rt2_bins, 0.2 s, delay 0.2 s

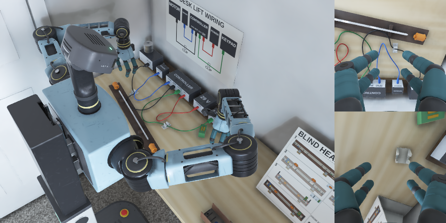R 491 -151 133, -2 0 -100, 90 43 -2, 63, tips 19 -40 131, 19 40 131, -19 40 131, -19 -40 131. L 394 383 186, 1 0 -100, -1 100 0, 40, tips 19 28 131, 19 -28 131, -19 -28 131, -19 28 131. Base. Camera -169 -679 1142, 42 55 -72, 80 -60 0

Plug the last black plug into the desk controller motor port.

0 129 129 127 128 128 128 111 128 128 128 128 128 128 128 128 128 128 128 128 127 129 128 128 128 128 164 128 128 128 128 128 128 128 128 128 128 128 128 128 128 128
